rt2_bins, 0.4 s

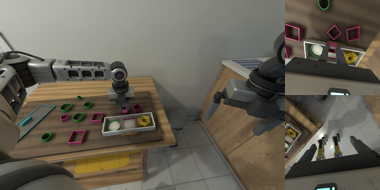R 378 -129 1039, 0 0 -100, 0 -100 0, 110. L 412 263 890, 0 0 -100, 49 -87 0, 23. Base. Camera 117 34 1294, 69 30 -66, 40 -92 0

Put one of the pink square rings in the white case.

0 128 128 128 128 128 128 0 102 98 127 128 128 132 213 128 128 128
